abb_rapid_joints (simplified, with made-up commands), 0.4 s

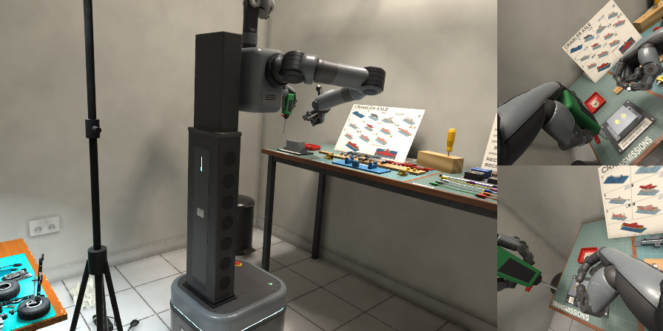R joints 63 64 -81 124 51 -24 115, 503 50 980, -28 82 -50, 93 10 -35, 0, tips 16 35 108, 24 53 109, 6 45 65, -13 42 58. L joints 65 89 -57 123 -106 61 -134, 501 173 1041, 1 0 -100, -98 19 0, 35, tips 18 -18 123, 26 -70 124, 6 -69 125, -16 -87 121. Torso joints 661. Base. Camera -992 -1178 1135, 66 72 -21, 75 -66 5
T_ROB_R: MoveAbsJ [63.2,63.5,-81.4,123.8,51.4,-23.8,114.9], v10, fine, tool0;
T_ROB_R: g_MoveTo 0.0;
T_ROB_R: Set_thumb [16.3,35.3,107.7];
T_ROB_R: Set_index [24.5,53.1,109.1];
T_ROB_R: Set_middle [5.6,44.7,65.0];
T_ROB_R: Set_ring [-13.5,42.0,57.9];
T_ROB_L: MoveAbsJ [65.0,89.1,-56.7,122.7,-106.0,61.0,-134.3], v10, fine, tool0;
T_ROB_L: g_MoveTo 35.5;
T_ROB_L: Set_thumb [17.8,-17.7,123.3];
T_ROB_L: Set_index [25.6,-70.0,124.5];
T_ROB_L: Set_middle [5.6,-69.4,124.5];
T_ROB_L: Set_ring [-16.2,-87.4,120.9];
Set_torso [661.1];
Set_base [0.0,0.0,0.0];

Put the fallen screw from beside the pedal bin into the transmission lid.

T_ROB_R: MoveAbsJ [48.7,55.3,-75.7,117.7,31.4,-31.2,128.5], v200, fine, tool0;
T_ROB_R: Set_thumb [18.4,39.8,105.8];
T_ROB_R: Set_index [24.5,49.8,107.2];
T_ROB_R: Set_middle [5.6,44.8,64.9];
T_ROB_R: Set_ring [-13.3,42.2,58.6];
T_ROB_L: MoveAbsJ [65.1,89.2,-56.6,122.7,-105.8,61.2,-134.3], v10, fine, tool0;
T_ROB_L: g_MoveTo 20.2;
T_ROB_L: Set_thumb [22.0,-55.1,111.2];
T_ROB_L: Set_index [23.7,-46.3,116.3];
T_ROB_L: Set_middle [5.6,-55.0,119.2];
T_ROB_L: Set_ring [-16.2,-87.1,120.9];
